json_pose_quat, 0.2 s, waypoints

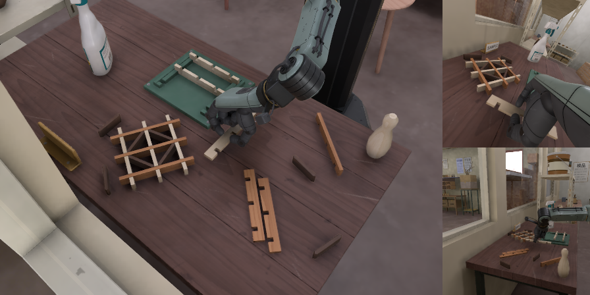R 660 -9 33, 24 -5 -97, -12 -99 2, 9, tips 22 36 129, 24 74 131, 8 54 76, -14 52 68. Base. Camera 1151 296 777, -50 -33 -80, -52 85 -2
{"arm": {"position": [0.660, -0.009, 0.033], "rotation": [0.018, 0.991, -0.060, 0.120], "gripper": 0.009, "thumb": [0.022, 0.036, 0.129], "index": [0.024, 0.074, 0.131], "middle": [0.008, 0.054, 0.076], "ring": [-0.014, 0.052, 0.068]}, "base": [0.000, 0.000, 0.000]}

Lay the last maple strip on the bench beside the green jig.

{"arm": {"position": [0.654, -0.021, 0.017], "rotation": [0.017, 0.991, -0.063, 0.116], "gripper": 0.000, "thumb": [0.022, 0.040, 0.128], "index": [0.024, 0.071, 0.129], "middle": [0.008, 0.053, 0.079], "ring": [-0.014, 0.051, 0.070]}}
